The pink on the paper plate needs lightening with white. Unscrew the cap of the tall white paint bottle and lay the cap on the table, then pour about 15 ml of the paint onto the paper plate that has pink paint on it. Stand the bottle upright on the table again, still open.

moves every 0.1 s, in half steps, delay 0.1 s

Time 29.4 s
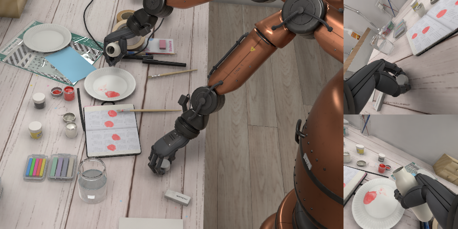C543 R475761574492591460402500520000t514537600i518543604m505537600r490540600e571689575 L512773491499600500585500552022t512478604i518445605m503442605r490447602e586671514

R500506502510500497500 L504510499t500503500i500497500m500497500r500496500
R500506502512498498500 L504496499t500505500i500495500m500495500r500494500
R500504504512500498500t503526485i498481490r501498499 L502478498500500498500t501517500i500483500m500485500r500486500
R501504504512500498500 L500452498500506500500i500484500m501486500
R504502502512500498500 L502440498500514500500t501510500i500489500m501492500r500488500
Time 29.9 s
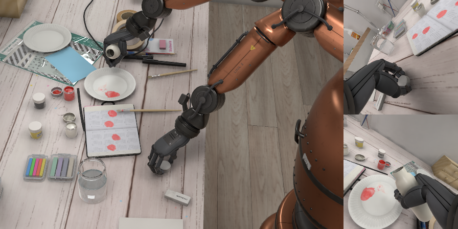C543 R474763576494595469402500519000t514537600i518543604m505537600r490540600e570687573 L512771491500600500585500552035t512484604i518438605m503435605r489441602e586669514

R504504502512500498500 L500448498500524500500r500492500
R501504504512500498500 L499462496500532500500
R502506500512500498500t504527484m500498500r499500500 L501468494500536500500
R502504500512500498500 L501468494500538500500
R502502502512500498500 L500466496500538500500
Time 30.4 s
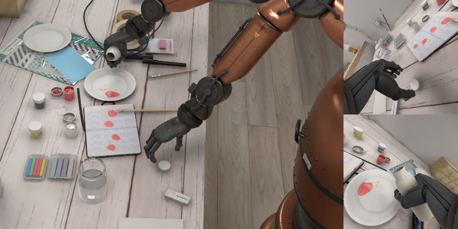C543 R475764577496598480402500519000t514537600i518543603m505537600r490539600e569685570 L512759490500600500595500530055t513494604i518427605m504427605r489428602e584653507

R502504502512500498500 L499466494502536500500
R501506504512500498500 L499468494502536500500
R500506502512500498500 L501468494500536500500
R500506502512500498500 L501466494500538500500
R500504502512500499500 L499468494500538500500
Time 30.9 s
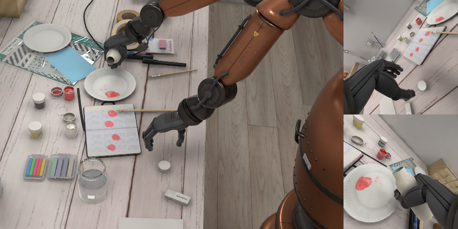C543 R476766578499600492402500519000t514537600i518543603m505536601r490540600e567684566 L512750489500600500600500495055t513494604i518427605m504427605r489427602e579641490

R502506502512500498500 L499468494500536500500
R502506500510500497500 L501468494502536498500
R502504502510500497500 L503468494502536498500
R500502502512500498500 L501468494502536500500
R500500500510500499500 L499472496500530500500
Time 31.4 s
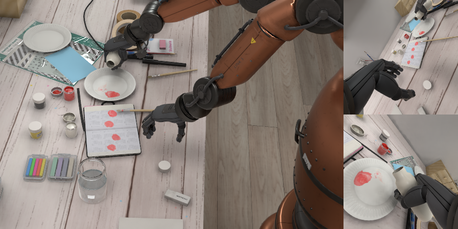C543 R476768579501600502402500519000t514537600i518543603m505536601r490540600e566685561 L512742487500600500592500460055t513494604i518427605m504427605r489427602e576632466

R502500500506500499500 L499478496500520500500
L500488498500510500500
R500498500502500500500
hold
L500500500502500500500
